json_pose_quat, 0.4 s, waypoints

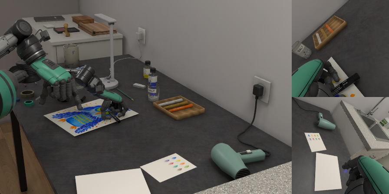R 503 65 238, 0 0 -100, 100 0 0, 72, tips 15 -12 123, 16 105 124, 6 44 75, -10 40 66, -22 39 60. L 493 475 4, 1 0 -100, -71 -70 -1, 16, tips 17 -25 106, 17 -69 108, 6 -43 74, -10 -40 66, -21 -39 60. Camera 1030 -812 666, -28 88 -38, 95 30 1
{"right": {"position": [0.503, 0.065, 0.238], "rotation": [0.000, -0.708, -0.707, 0.001], "gripper": 0.072, "thumb": [0.015, -0.012, 0.123], "index": [0.016, 0.105, 0.124], "middle": [0.006, 0.044, 0.075], "ring": [-0.010, 0.040, 0.066], "little": [-0.022, 0.039, 0.060]}, "left": {"position": [0.493, 0.475, 0.004], "rotation": [0.002, -0.922, 0.387, -0.005], "gripper": 0.016, "thumb": [0.017, -0.025, 0.106], "index": [0.017, -0.069, 0.108], "middle": [0.006, -0.043, 0.074], "ring": [-0.010, -0.040, 0.066], "little": [-0.021, -0.039, 0.060]}}

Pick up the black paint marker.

{"right": {"position": [0.503, 0.065, 0.239], "rotation": [0.000, -0.708, -0.707, 0.000], "gripper": 0.068, "thumb": [0.015, -0.007, 0.124], "index": [0.015, 0.101, 0.125], "middle": [0.006, 0.043, 0.075], "ring": [-0.010, 0.040, 0.067], "little": [-0.021, 0.039, 0.059]}, "left": {"position": [0.493, 0.474, 0.005], "rotation": [0.003, -0.923, 0.384, -0.005], "gripper": 0.012, "thumb": [0.017, -0.030, 0.106], "index": [0.017, -0.064, 0.108], "middle": [0.007, -0.044, 0.074]}}
